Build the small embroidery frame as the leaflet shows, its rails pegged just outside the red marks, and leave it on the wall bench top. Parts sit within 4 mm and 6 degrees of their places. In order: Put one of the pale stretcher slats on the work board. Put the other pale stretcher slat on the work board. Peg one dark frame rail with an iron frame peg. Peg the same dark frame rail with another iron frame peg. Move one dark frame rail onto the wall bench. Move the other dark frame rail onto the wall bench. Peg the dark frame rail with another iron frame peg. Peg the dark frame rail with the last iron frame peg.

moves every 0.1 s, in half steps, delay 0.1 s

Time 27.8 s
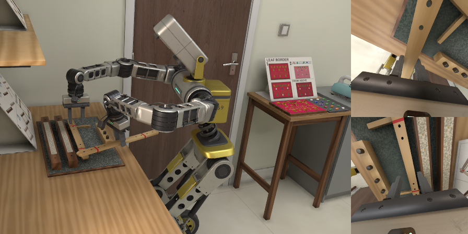C523 R403678621501600499408500460041e446624679 L459682589516598512440500580029e502624532

R505530487 L536498469500532500500
R501524493 L529498473500528500500
R499518498 L521500479500520500500
R500512500 L514500487499512498500
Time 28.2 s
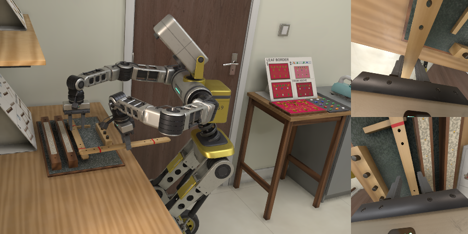C523 R403683619501600498408500460041e447627677 L466682583518598509458499591029e508625529

hold
hold
hold
hold
R500512500499500498500
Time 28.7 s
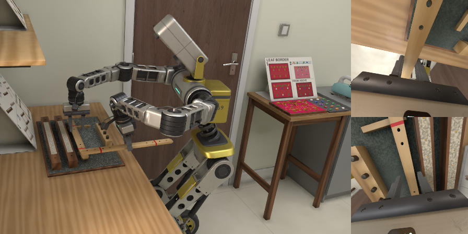C523 R403684619500600498408500460041e447628677 L466682583519598508460500592029e508625529

R500526500e498510496
R500538500e498514496
R500542500e498516496
R500538500
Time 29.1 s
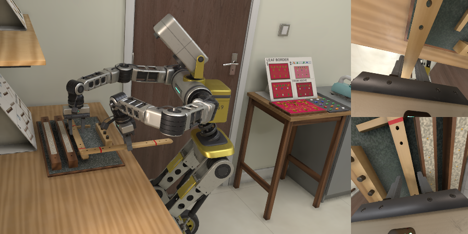C523 R403690619501600498408500460041e446631677 L466682583519598508460500592029e508625529

R500526500
R500514500
hold
hold
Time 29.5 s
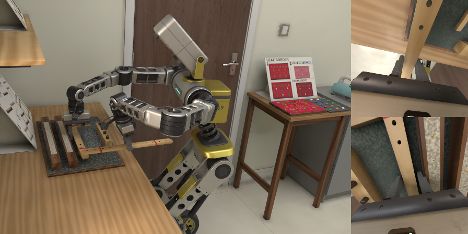C523 R403695619501600498408500460041e446633677 L466682583519598508460500592029e508625529

R500500500500500500460
hold
hold
hold
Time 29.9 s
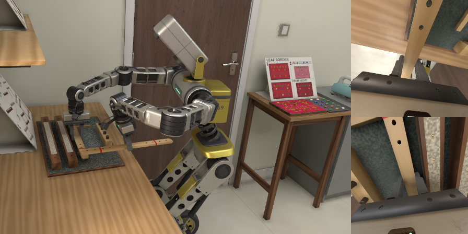C523 R403695619501600498408500460029e446633677 L466682583519598508460500592029e508625529

R502496499
R500480500
R501460502500502500500
R503442510500508500500
R508436521500516500500
